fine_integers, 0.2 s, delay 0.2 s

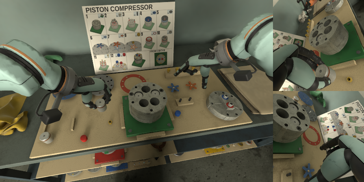R 500 -187 153, 0 0 -100, 59 80 0, 61, tips 13 -10 103, 13 89 104, 6 36 62. L 416 102 145, 0 0 -100, -62 79 0, 22, tips 13 -22 104, 19 -57 105, 3 -55 105. Base. Head -1 37. Camera 206 -2 461, 63 -1 -78, -2 -100 0
50006,-18721,15285,9815,29828,40,6055,1261,-1047,10324,1296,8914,10379,562,3623,6249,41631,10201,14497,-10257,29690,41,2183,1276,-2154,10438,1930,-5684,10545,348,-5509,10492,0,0,0,-168,6456

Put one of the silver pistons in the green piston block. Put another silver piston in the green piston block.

49991,-18693,15303,9815,29827,49,6099,1263,-1083,10335,1245,8920,10437,565,3621,6237,42211,3137,18987,-10252,29708,17,732,1577,-4835,9437,1737,-3915,9940,396,-4652,10126,2,-11,0,-172,6455
